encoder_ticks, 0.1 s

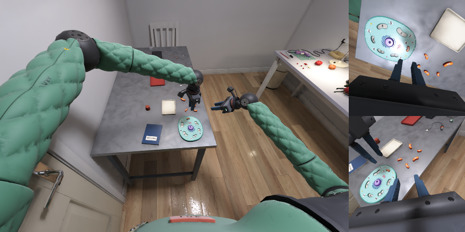R joints 2 46 -6 112 68 -57 154, 718 -386 128, 57 51 -64, 67 -75 -1, 38. L joints 93 -2 -119 80 98 -62 -6, 741 -241 130, 0 0 -100, 100 9 0, 24. Torso joints 811. Camera 140 -22 767, 65 -12 -75, -18 -98 0
2068,2570,1985,3319,2816,1405,3799,38,3106,2029,699,2959,3167,1342,1983,24,811

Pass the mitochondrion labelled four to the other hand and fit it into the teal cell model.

2069,2570,1985,3319,2816,1404,3799,38,3108,2030,703,2958,3170,1337,1981,24,811
